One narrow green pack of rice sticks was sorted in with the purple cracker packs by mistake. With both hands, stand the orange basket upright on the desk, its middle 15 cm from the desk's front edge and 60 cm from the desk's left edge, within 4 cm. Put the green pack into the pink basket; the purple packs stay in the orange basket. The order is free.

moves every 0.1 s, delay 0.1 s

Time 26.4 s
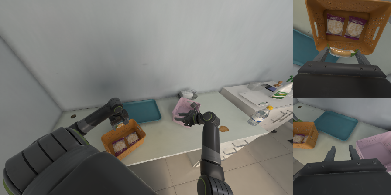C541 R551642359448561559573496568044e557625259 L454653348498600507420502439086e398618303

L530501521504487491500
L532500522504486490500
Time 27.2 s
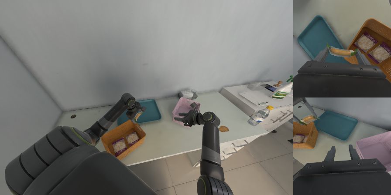C541 R551642359448561559573496568044e556625259 L484652367521596517457525413086e423629311

L549485513498486489500
L549483513498485490500
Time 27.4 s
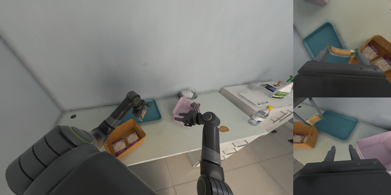C541 R551642359448561559573496568044e556625258 L494650370527594519468527409086e433631314

L549482513499485490500
L549481512499485491500
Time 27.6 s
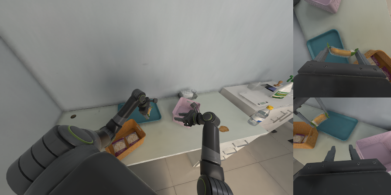C541 R551642359448561559573496568044e556626258 L505646373532593520481527406086e443631316

L548480511498485491500
L548478511498484491500
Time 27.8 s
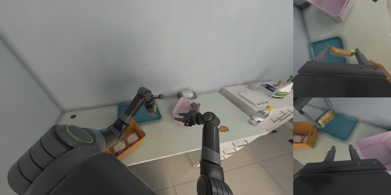C541 R551642359448561559573496568044e556625258 L519641377537590524498526404086e458630319

L547478510498484492500
L548476509497485492500
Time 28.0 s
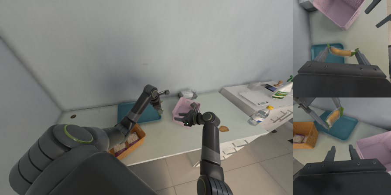C541 R551642359448561559573496568044e556626258 L527638379539588526508525403086e463629320

L547475509497485492500
L546474508497484493500
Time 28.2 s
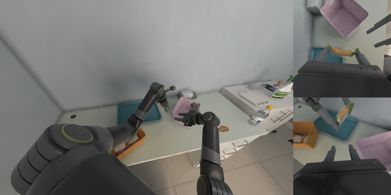C541 R551642359448561559573496568044e555626258 L537633381541587528521521404086e472625321

L546473507497484494500
L546472506496484494500
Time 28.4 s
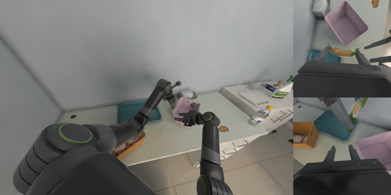C541 R550642359448561559573496568044e555626258 L548628383542585531533517407086e481621322

L545472505496485494500
L543471504496485495500
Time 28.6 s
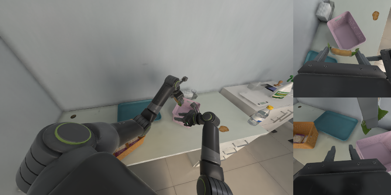C541 R550642359448561559573496568044e555626258 L558622385542585533545512412086e490615324

L541470503496485495500
L533473499497488496500
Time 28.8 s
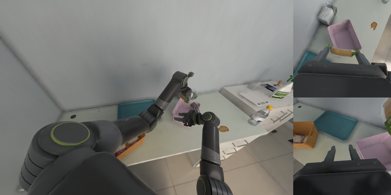C541 R550642359448561559573496568044e555626258 L568616386541584535556508417086e498607325

L523479494498492498500
L512487495500496499500
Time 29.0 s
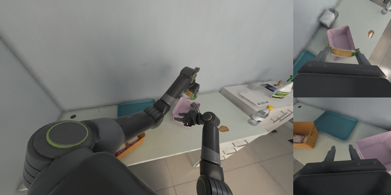C541 R550642359448561559573496568044e555626258 L575610386540584537564503423086e505600325

L503495497500499499500
hold
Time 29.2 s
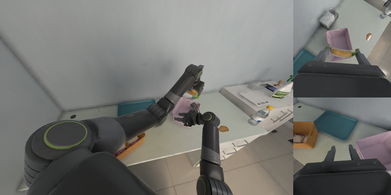C541 R550642359448561559573496568044e555626258 L579607385539584538566503425086e507597325

hold
L499499499
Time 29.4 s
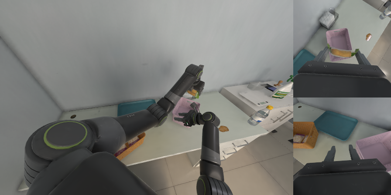C541 R550642359448561559573496568044e555626258 L579607385539584537567502425086e507597325

hold
hold
R500500499 L499500499
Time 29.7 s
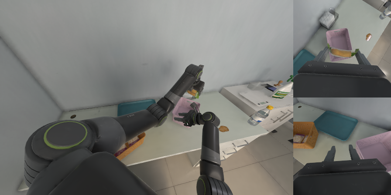C541 R550642359448561559573496568044e555626258 L579607385540584537566502425086e507597325

R499505499e503504502 L499505499e501503501
R499511499e502511502 L499511499e501509501
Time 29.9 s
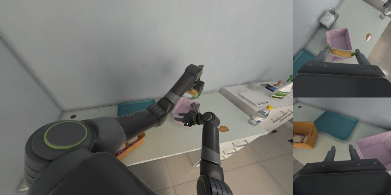C541 R550642359448561559573496568044e555626259 L579607386540584538566502425086e507598325

R500516499e503516502 L500516499e501515501
R500520499e503519501 L500520499e501518501
